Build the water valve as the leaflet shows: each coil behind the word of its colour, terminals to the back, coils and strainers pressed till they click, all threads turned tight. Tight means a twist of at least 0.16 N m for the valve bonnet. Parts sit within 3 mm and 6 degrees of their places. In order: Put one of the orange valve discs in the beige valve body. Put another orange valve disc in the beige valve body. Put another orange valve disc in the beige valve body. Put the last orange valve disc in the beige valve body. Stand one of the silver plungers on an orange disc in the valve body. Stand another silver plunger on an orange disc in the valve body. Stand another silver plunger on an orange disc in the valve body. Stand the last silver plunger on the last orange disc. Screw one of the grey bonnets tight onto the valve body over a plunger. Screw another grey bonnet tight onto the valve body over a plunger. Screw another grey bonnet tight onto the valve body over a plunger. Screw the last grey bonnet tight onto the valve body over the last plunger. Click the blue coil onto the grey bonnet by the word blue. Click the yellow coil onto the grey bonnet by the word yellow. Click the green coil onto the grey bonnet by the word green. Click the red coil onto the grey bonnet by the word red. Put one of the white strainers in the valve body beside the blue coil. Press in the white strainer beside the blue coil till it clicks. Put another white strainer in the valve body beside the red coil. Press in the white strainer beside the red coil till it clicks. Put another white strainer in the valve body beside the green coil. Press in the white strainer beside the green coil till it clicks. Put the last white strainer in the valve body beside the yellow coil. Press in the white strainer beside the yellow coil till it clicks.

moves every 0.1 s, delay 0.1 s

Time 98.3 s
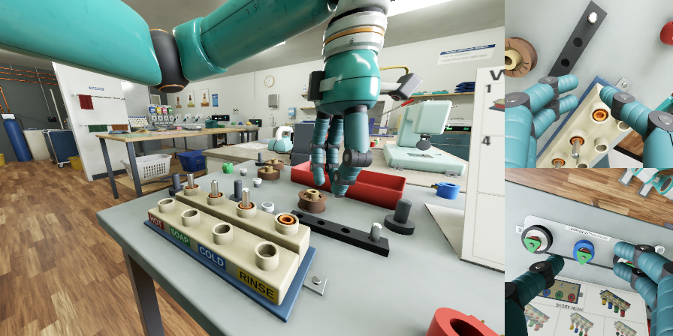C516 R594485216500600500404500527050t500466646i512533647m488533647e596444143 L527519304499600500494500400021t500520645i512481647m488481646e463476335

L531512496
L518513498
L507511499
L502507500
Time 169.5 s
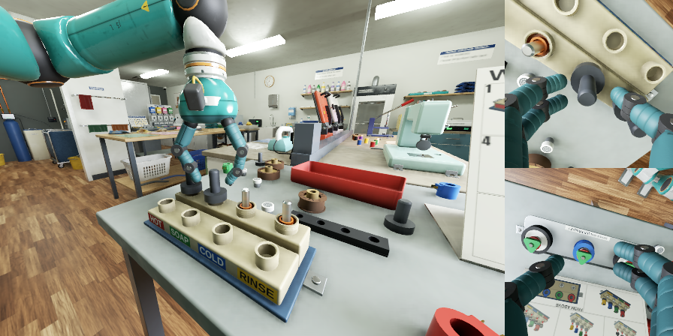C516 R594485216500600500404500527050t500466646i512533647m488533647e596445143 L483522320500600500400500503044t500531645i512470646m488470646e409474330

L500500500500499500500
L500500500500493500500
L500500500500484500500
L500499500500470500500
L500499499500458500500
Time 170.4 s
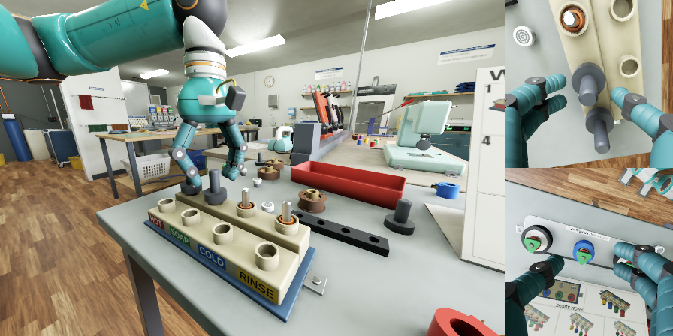C516 R594485216500600500404500527050t500466646i512533647m488533647e596445143 L483522320500600500429500430044t500531645i512470646m488470646e409473330

L501500500499448500500
L500500500499448500500
L500500500500449501500
L500500500500448501500
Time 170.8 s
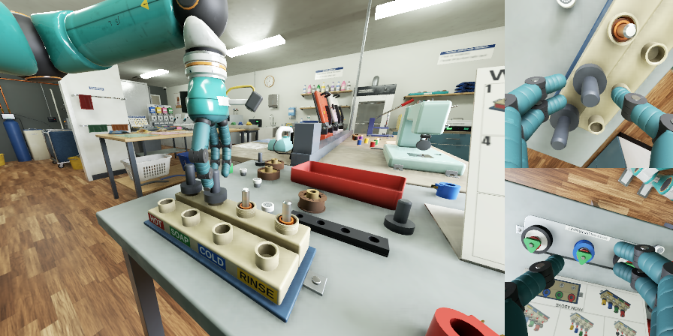C516 R594485216500600500404500527050t500466646i512533647m488533647e596445143 L483522320500600500498500400044t500531645i512470646m488470646e409472330

L500500500500447500500
L500500500500447500500
L500500500500448500500
L501500500499448500500
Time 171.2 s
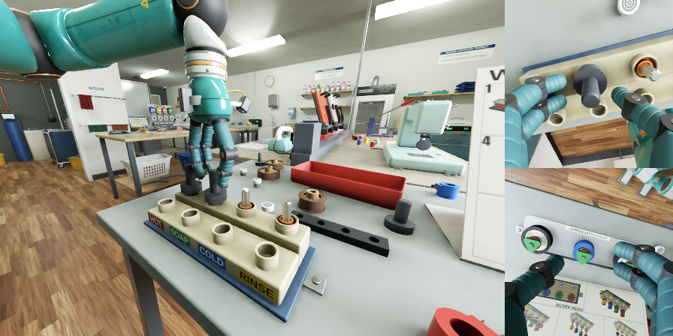C516 R594485216500600500404500527050t500466646i512533647m488533647e596445143 L483522320500600500569500428044t500531645i512470646m488470646e409471330

L501500500499448500500
L500500501500448500500
L500500501500448500500
L500500500500448500500
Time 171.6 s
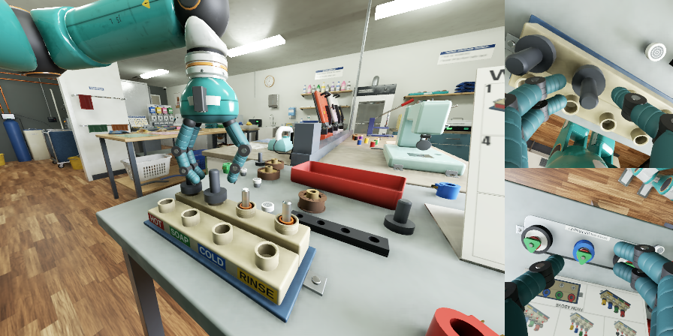C516 R594485216500600500404500527050t500466646i512533647m488533647e596445143 L483522320500600500600500497044t500531645i512470646m488470646e409470330

L500500500500448501500
L499500500500447501500
L500500500499448500500
L500500500500448500500
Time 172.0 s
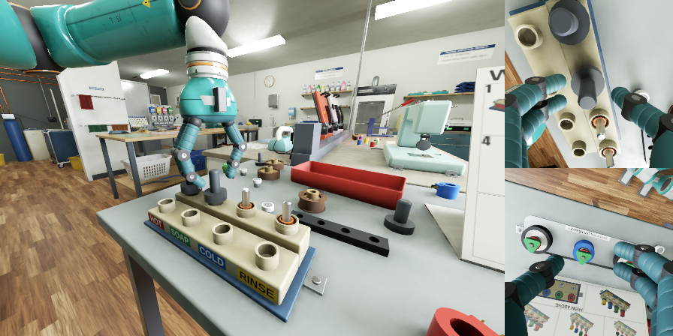C516 R594485216500600500404500527050t500466646i512533647m488533647e596445143 L483522320499600500573500568044t500531645i512470646m488470646e409469330

L500500500500448500500
L500500500500449500500
L500500500500458500500
L500502500500470500500
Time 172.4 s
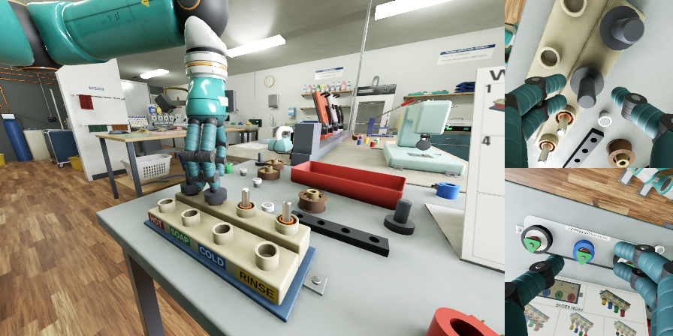C516 R594485216500600500404500527050t500466646i512533647m488533647e596445143 L483522320500600500514500599044t500531645i512470646m488470646e409468330

L499510500499484500500e499499499
L499518500t500498500i500502500m500502500
L500517500t500497500
L500512500t500498500
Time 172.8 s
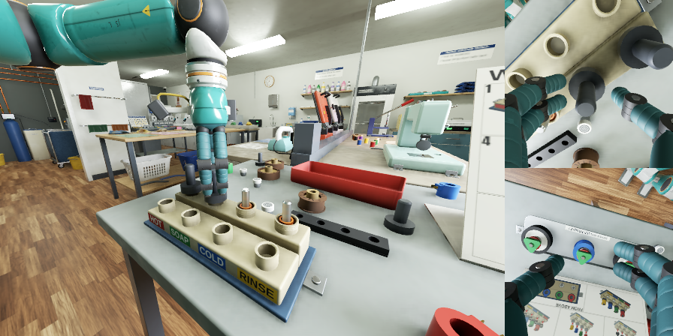C516 R594485216500600500404500527050t500466646i512533647m488533647e596445143 L483525320500600500477500597044t500531645i512470646m488470646e408469329

L500507500t500495499i500504499m500503500
Lt500501500i500501500m500500501
Lt500501500
Lt500497501i500503501m500503501
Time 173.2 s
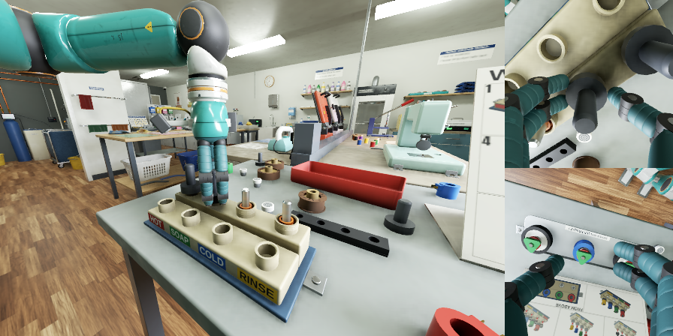C516 R594485216500600500404500527050t500466646i512533647m488533647e596445143 L483530320500600499477501597038t500528645i512473646m488472646e408470330

Li500504501m500505500
Li500505500m500506499
Lt500499500i500501500m500502500
Lt500494498i500504498m500505498
Lt500489497i500508498m500509498
Lt500486496i500511497m500512497
Lt500487496
Li500512497m500512497
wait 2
L500500501501512500500
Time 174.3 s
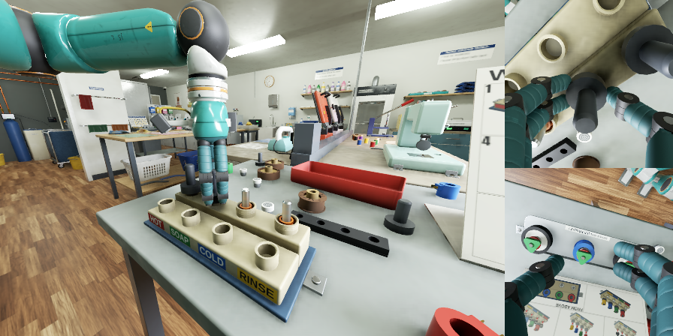C516 R594485216500600500404500527050t500466646i512533647m488533647e596445143 L483530320500600500477500597032t500524645i512475647m488475647e408470330

L500500501501525500500
L500500500500535500500
L500500500500540500500
L500500500500544500500
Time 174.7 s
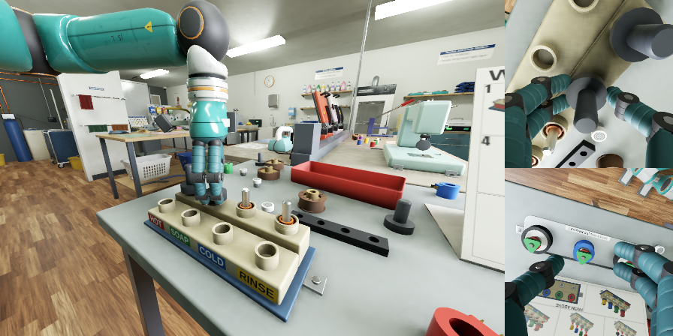C516 R594485216500600500404500527050t500466646i512533647m488533647e596445143 L483530320500600500501500600032t500524645i512475647m488475647e408471330

L500500500500548500500
L500500500500549500500
L499500500500548500500
L499500500500545500500
